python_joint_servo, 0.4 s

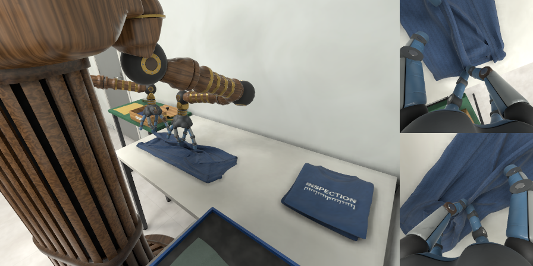R joints 40 66 -106 103 75 -79 87, 552 -81 71, -18 10 -98, 92 -34 -21, 0, tips 0 -9 182, 115 0 177, 1 9 183, -116 0 177. L joints 37 75 -107 85 87 -79 49, 663 170 85, -21 -3 -98, -98 2 21, 0, tips 0 12 181, 116 0 177, -2 -6 182, -116 0 177. Torso joints 446. Base. Camera -422 -579 694, 83 31 -47, 31 -95 -8
right.servo_j([0.704, 1.160, -1.853, 1.802, 1.308, -1.385, 1.515])
right.gripper.move(0.000)
right.move_thumb(0.000, -0.009, 0.182)
right.move_index(0.115, 0.000, 0.177)
right.move_middle(0.001, 0.009, 0.183)
right.move_ring(-0.116, 0.000, 0.177)
left.servo_j([0.641, 1.313, -1.863, 1.488, 1.512, -1.373, 0.855])
left.gripper.move(0.000)
left.move_thumb(0.000, 0.012, 0.181)
left.move_index(0.116, 0.000, 0.177)
left.move_middle(-0.002, -0.006, 0.182)
left.move_ring(-0.116, 0.000, 0.177)
torso.move(0.446)
base.move(0.000, 0.000, 0.000)

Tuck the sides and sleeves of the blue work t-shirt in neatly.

right.servo_j([0.706, 1.140, -1.868, 1.784, 1.326, -1.370, 1.497])
right.gripper.move(0.001)
right.move_thumb(0.000, 0.021, 0.162)
right.move_index(0.116, 0.000, 0.177)
right.move_middle(0.000, -0.034, 0.153)
right.move_ring(-0.116, 0.000, 0.176)
left.servo_j([0.647, 1.285, -1.882, 1.470, 1.510, -1.371, 0.838])
left.move_thumb(0.000, -0.018, 0.162)
left.move_index(0.115, 0.000, 0.177)
left.move_middle(0.000, 0.035, 0.153)
torso.move(0.445)
